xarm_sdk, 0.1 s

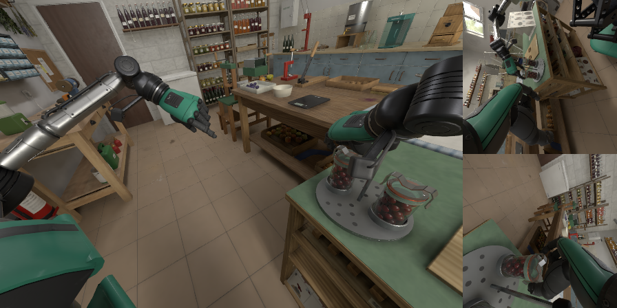R 577 2 125, 43 -26 -86, 51 86 0, 40, tips 14 9 124, 16 84 126, 6 45 63, -10 43 56, -22 41 51. L 478 371 178, 49 -5 -87, 10 100 0, 49, tips 15 -3 124, 15 -90 126, 6 -44 74, -10 -40 66, -21 -39 60. Base. Camera 191 51 381, 64 50 -58, 53 -84 -14
right.set_servo_cartesian([576.8, 1.7, 125.3, -179.9, 30.3, 149.5])
right.set_gripper_position(356)
right.move_thumb(13.5, 8.9, 124.1)
right.move_index(16.3, 83.6, 125.5)
right.move_middle(6.1, 44.7, 63.1)
right.move_ring(-10.1, 43.1, 55.8)
right.move_little(-21.8, 41.5, 50.9)
left.set_servo_cartesian([478.0, 371.0, 177.5, -180.0, 29.5, 174.3])
left.set_gripper_position(437)
left.move_thumb(15.0, -2.8, 124.2)
left.move_index(15.4, -90.5, 125.6)
left.move_middle(6.2, -43.8, 74.2)
left.move_ring(-9.8, -40.0, 66.0)
left.move_little(-20.9, -39.4, 59.7)
base.move(0.0, 0.0, 0.0)

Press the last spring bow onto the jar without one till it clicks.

right.set_servo_cartesian([577.2, 1.8, 120.8, -179.8, 30.3, 149.6])
right.set_gripper_position(228)
right.move_thumb(13.5, 34.9, 120.6)
right.move_index(17.3, 58.1, 121.0)
right.move_middle(6.1, 44.8, 63.1)
right.move_ring(-10.2, 43.4, 55.6)
right.move_little(-21.0, 40.6, 51.7)
left.set_servo_cartesian([477.4, 370.9, 177.4, -180.0, 29.5, 174.3])
left.set_gripper_position(440)
left.move_thumb(15.1, -2.8, 124.2)
left.move_index(15.4, -90.6, 125.6)
left.move_middle(6.3, -43.9, 73.6)
left.move_ring(-9.8, -39.6, 65.1)
left.move_little(-20.7, -39.4, 59.7)
